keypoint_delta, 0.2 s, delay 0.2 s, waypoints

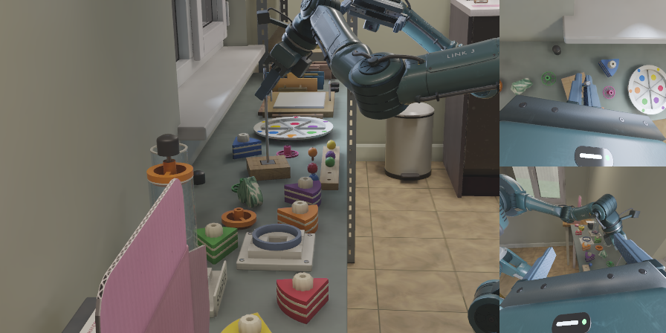R 248 179 1489, -32 7 -94, -91 -30 29, 110. L 16 308 1389, -55 80 23, 38 -1 92, 6. Camera 483, -1 32 95, 100 4 0

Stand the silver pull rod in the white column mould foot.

L503459429497500496502500507
